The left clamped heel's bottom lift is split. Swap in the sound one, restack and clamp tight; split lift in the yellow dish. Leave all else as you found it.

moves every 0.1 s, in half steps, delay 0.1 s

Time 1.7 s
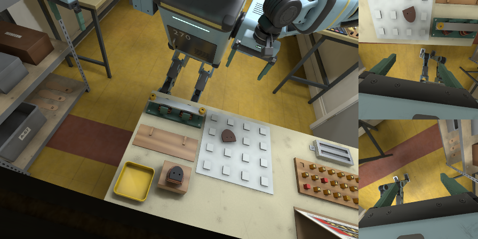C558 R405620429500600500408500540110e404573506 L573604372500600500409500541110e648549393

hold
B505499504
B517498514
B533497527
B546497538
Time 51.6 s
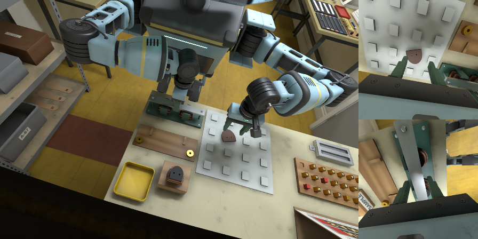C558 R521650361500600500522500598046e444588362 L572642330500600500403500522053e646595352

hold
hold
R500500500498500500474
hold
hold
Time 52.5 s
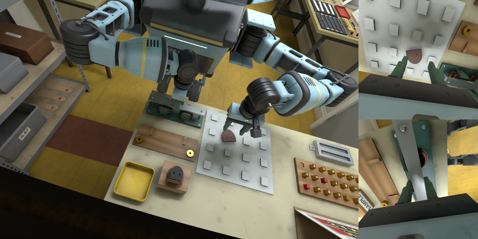C558 R520650361500600500522500598030e444589362 L572642330500600500403500522053e646595352

R497458486 L500498500
R494470472
R487488455
R485504439
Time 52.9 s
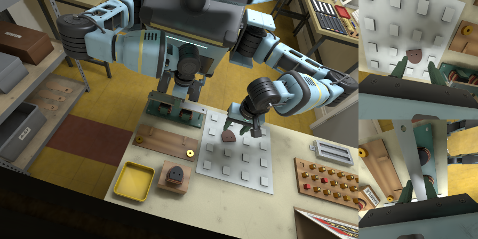C558 R520643357500600500522501598030e443585362 L572642330500600500403500522053e646595352

R482522431
R482536429
R482550431500500500500
R484556435
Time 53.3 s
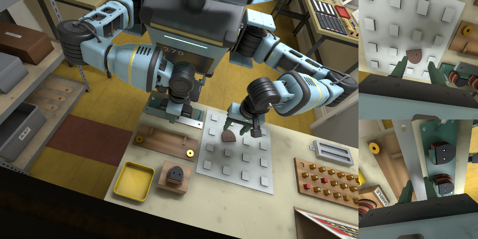C558 R516649342500600500522500598030e441590362 L572642330500600500403500522053e646595352

R487554449
R492548468
R497536486
R500520496
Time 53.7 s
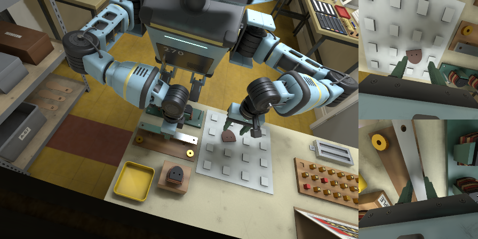C558 R514661332500600500522500598030e442597361 L572642330500600500403500522053e646595352

R500506500
R500502500
hold
hold
R500498500
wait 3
R500500500500500500516
hold
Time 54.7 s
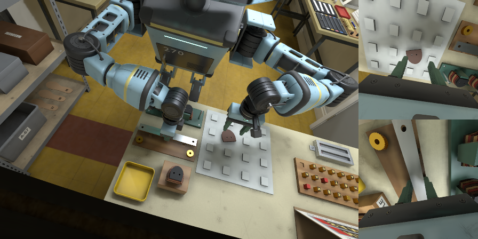C558 R514662332500600500522500598030e443599361 L572642330500600500403500522053e646595352

hold
hold
R500498500
R500496500
